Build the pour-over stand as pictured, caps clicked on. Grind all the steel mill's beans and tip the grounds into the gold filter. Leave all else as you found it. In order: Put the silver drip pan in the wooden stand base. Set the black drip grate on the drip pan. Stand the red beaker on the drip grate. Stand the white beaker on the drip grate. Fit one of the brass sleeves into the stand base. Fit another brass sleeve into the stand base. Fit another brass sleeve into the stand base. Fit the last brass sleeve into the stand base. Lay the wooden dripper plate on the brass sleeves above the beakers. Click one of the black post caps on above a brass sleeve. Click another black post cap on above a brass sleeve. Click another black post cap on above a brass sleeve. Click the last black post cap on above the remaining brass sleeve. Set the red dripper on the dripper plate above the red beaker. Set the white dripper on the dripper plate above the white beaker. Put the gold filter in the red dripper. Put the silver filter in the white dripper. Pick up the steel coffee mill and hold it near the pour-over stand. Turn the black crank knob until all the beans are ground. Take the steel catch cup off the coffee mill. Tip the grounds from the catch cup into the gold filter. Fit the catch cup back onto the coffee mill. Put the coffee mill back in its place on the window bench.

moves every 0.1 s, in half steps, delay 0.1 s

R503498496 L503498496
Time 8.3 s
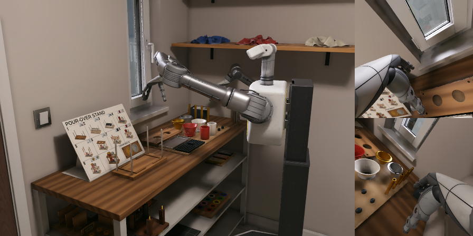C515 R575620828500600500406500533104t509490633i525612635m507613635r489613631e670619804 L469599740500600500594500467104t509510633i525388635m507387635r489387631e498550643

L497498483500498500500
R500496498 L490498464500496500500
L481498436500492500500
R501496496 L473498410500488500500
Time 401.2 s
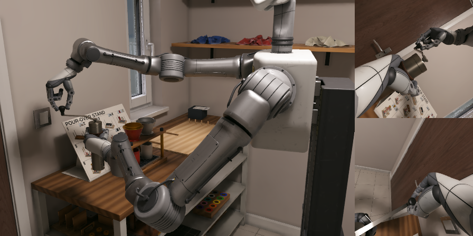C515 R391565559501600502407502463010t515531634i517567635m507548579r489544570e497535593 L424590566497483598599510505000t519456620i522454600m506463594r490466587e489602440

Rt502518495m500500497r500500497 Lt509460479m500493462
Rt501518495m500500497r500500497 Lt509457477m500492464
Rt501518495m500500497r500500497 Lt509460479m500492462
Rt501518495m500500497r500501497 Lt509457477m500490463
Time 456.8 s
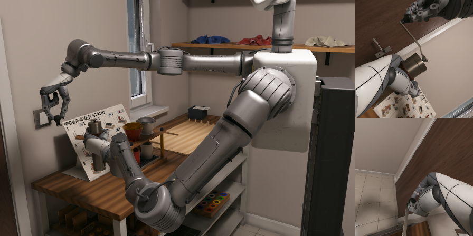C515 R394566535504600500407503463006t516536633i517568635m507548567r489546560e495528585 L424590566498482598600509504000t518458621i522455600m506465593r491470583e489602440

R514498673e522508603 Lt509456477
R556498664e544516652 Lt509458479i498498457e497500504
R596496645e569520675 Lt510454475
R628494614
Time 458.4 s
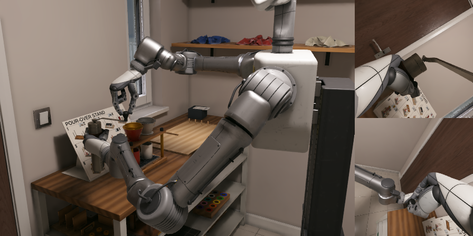C515 R449565531503600500407503463008t516532634i517564634m507548567r489546560e505533616 L423590566499482598599510503000t518458621i522455600m506465593r491470583e490603441

R345504434 Lt509456477
R333504481e461488389 Lr501485468
R334504530e476484408 Lt509458480
R349504573i503485495 Lt510454475
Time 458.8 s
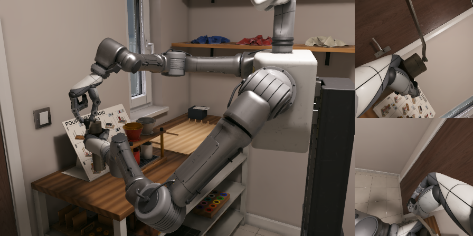C515 R416565519504600500407504463007t516535633i517567635m507548567r489546560e496529592 L424590566499482598600509503000t518458621i522455600m506466593r491470583e489602440

R375504610 Lt509457478
R407502636
R448500657 Lt509455477m499491464
R488498671 Lm499491465
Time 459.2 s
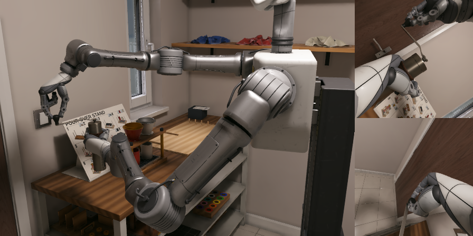C515 R391566542503600500407503463006t516535633i518567635m507548567r489546560e495527586 L424590566498482598600508504000t518458621i522455600m506466593r491470582e489602440

R533498672e530510627 Lt510454475m499491464
R573496659
R613494630 Lt509455477
R634494595 Lt510454475
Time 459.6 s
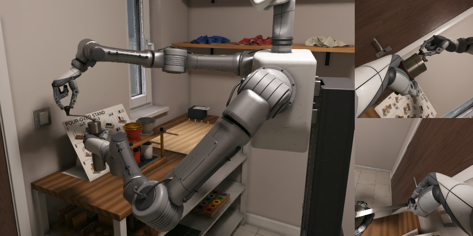C515 R399566576502600500407501463006t516535633i518567635m507548567r489546560e507531620 L424590567499484599600508503000t518458621i522455600m506466593r491470582e487600439

R625494551 Lm500491464
R600496518 Lt509456478
R557500500t504515496i501483495 Lt509455477
Lt510454475
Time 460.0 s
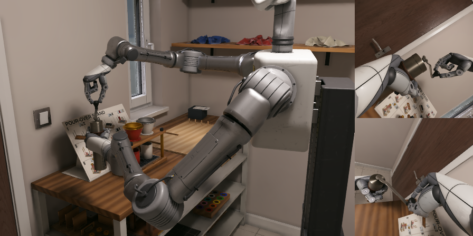C515 R422565586500600500407500463006t516536633i518568635m507548567r489546560e521534638 L425590567499485599599510503000t518458621i522455600m506466592r491470582e488600439

Lt510453474
Rt504513495 Lt509457478
Lt509456477
Lt510455476
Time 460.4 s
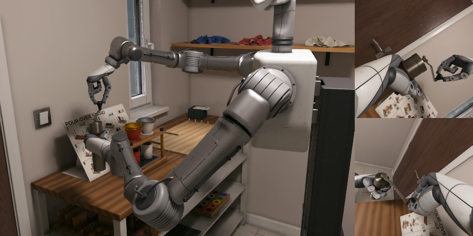C515 R422566586501600500407501463005t516537633i516569635m507548567r489546560e521534638 L424591567498485599599510503000t518458621i522455600m506466592r491470582e488600439

Lt510454475
Lt509457478
Lt509456478
R521500498e507492507 Lt510455477i498497457r502485469
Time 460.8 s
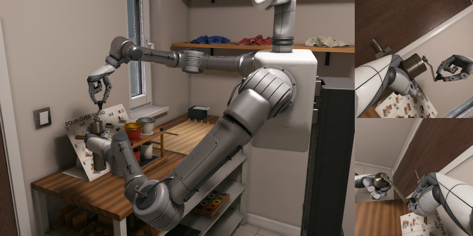C515 R422565586501600500407501463005t516537633i516569635m507548567r489546560e521534638 L424590567498485599599510503000t518458621i522455600m506466592r491470582e488600439

R558498496e531494530 Lt510454475
R599498481e545502543 Lt509457478
R635496451 Lt509456477
R642498411 Lt510455476
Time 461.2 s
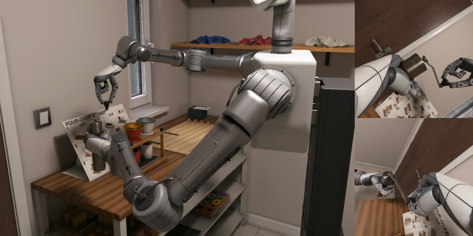C515 R436565583501600500407501463005t516537633i516569635m507548567r489546560e530533647 L424590567498485599599510504000t518458621i522455600m506466592r491470582e488601439

R620500371t503513496i503481493 Lt510454475
R579502341 Lt509457478
R534504321 Lt509456478
R487504319t503515495i503484495 Lt510455477i499497457
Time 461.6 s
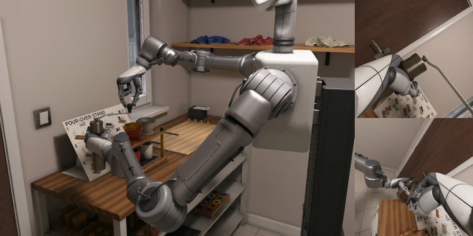C515 R457565558501600500407501464006t516535633i517567635m507548567r489546560e521534639 L424590566498483599599512504000t518458621i522455599m506466592r491470582e490603440

R445502328 Lt510454475
R408502352t504518495i502488496 Lt509457478
R374504386e429490363 Lt509456477
R348506430 Lt510455476i499498457e488484498
